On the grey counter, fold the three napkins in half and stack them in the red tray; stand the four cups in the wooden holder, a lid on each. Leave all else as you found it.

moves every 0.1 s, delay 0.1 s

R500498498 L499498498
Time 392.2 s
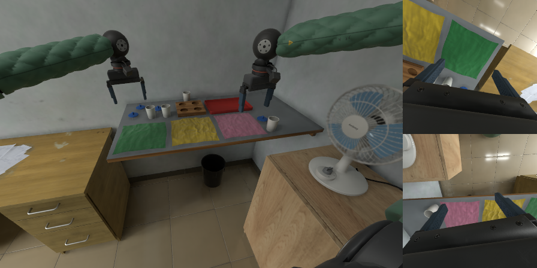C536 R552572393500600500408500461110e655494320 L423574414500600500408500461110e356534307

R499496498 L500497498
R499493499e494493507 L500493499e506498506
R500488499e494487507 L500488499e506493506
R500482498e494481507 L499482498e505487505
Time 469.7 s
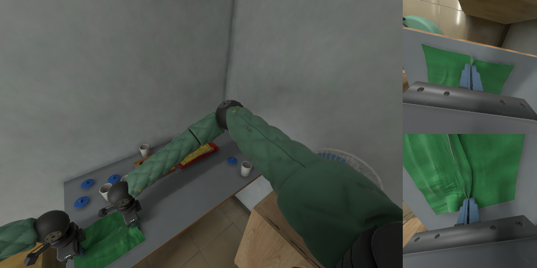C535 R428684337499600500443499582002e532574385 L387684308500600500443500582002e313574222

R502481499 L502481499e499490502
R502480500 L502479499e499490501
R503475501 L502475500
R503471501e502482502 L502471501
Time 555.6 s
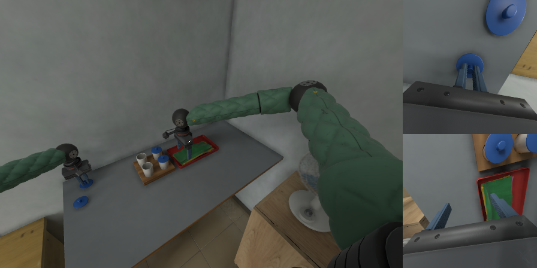C536 R483648410500600501441499581104e602555380 L345682387500600500419500441014e328586267

R539496493500500500506
R531497494e519499492
R521498495
R511498497
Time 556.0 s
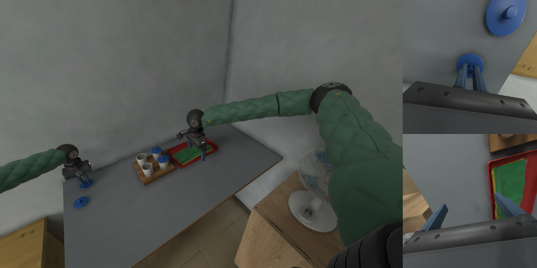C536 R496648408500600501441499581110e614555375 L344683387500600500419500441014e328587267

R504499498
hold
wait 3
R499498499
hold
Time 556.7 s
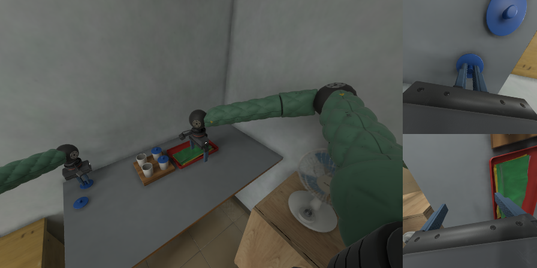C536 R497648408500600500441500581110e615555375 L345683387500600500419499441014e328586267

hold
hold
L501491499
L502483500
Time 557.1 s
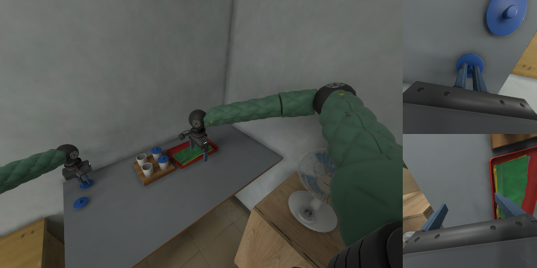C536 R497648408500600500441500581110e615555375 L345682387500600500419500441014e328586267

L503476500
L504475500
L508475502
L513478505
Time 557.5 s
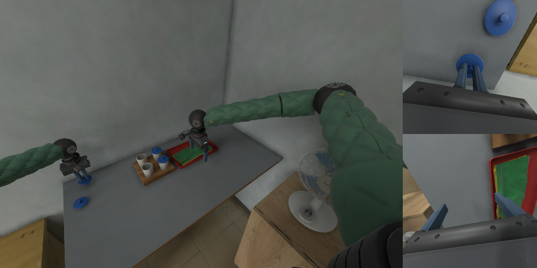C536 R497648408500600501441500581110e615555375 L347672388500600500419500441014e327582267

R500499499 L520480509
L527480513e513496524
L534480516e516495529
L539481518e518498530
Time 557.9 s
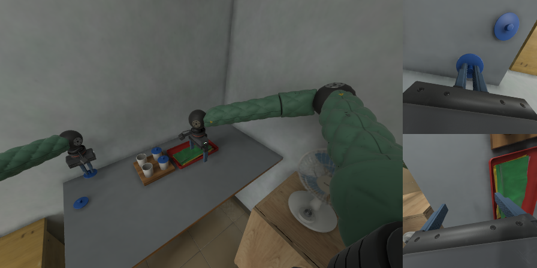C536 R497648408500600500441500581110e615555375 L358665394500600500419500441014e330579273

L542483519e521500533
L542484519e523502534
L540487518e524503533
L538492517e525504533
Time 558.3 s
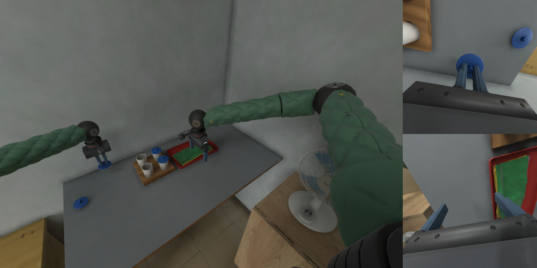C536 R497648408500600500441500581110e614555374 L375658402499600499419499441014e336578283

L538493518e526504532
L538495517e527505531
L538496516e528506530
L538496517e529506529
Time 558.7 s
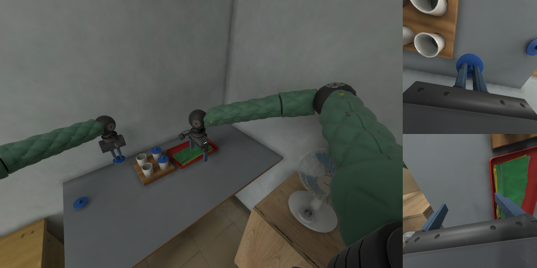C536 R497648408500600500441500581110e614555374 L392657410500600499419499441014e345578294

L536497516e529505528
L532497514e528506526
L527498512e526507522
L520499509e523506519
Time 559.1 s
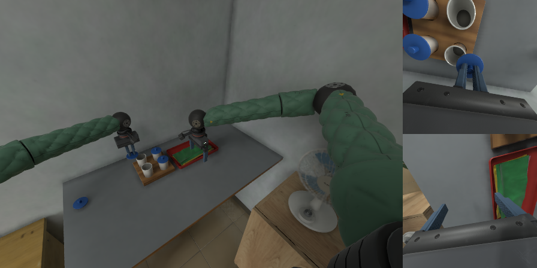C536 R497648408500600500441500581110e614555374 L406656417499600499419499441014e353579303

L515502507e521506517
L511506505
L508507503
L506506502
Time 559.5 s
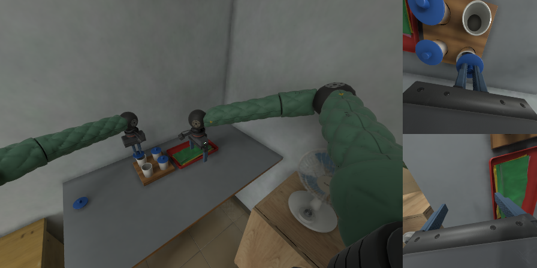C536 R497648408500600500441500581110e614555374 L411659420500600500419499441014e358580307

L503504500
hold
hold
hold
hold
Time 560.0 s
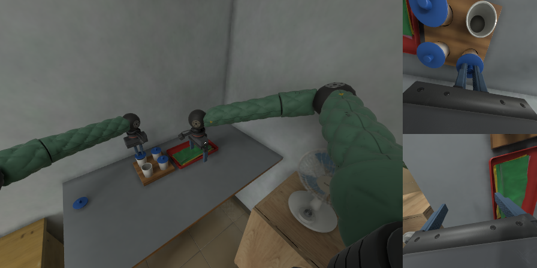C536 R497648408500600500441499581110e614555374 L412660421500600500419500441014e359581307

L499500499
L499501499
L499502498501500499500
L499503498
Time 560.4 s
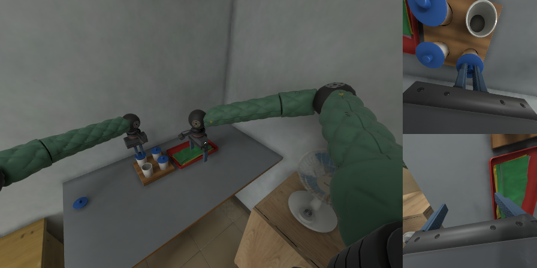C536 R497648408500600500441500581110e614555374 L412661421500600500419500441014e359581307

L499503498
L500502499
L500502499
L500502499
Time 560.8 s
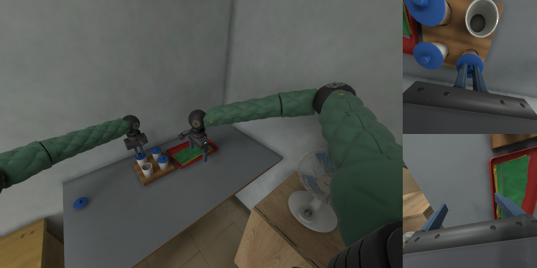C536 R497648408500600500441500581110e614555374 L412663421500600500419501441014e359583307

L500501498
L500500498
hold
hold
L499500499500500500518
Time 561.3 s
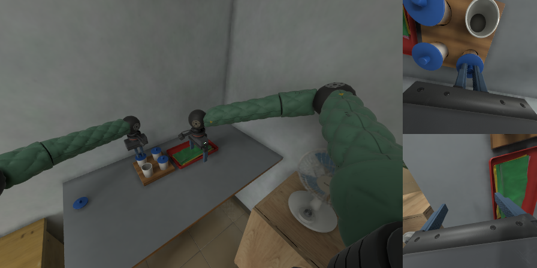C536 R497648408500600500441499581110e614555374 L412664421500600500419500441014e359583307

hold
L500499498
L500498498
hold
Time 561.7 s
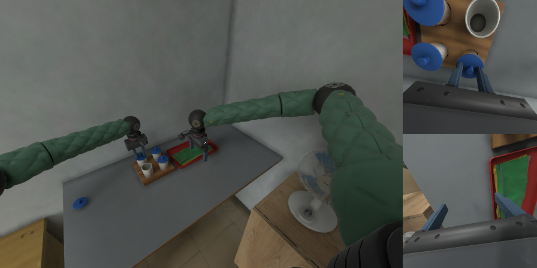C536 R497648408500600500441500581110e614555374 L412664421500600500419500441032e359583307

hold
L499490498
L499482498
L498480498
L497484496
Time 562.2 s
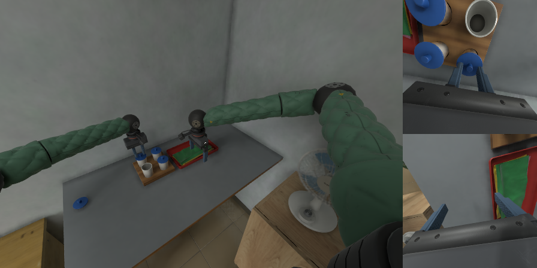C536 R497648408500600500441500581110e614555374 L412659421500600500419500441032e358581306

L493491492e500497500
L488497486
L480499479
L474499472
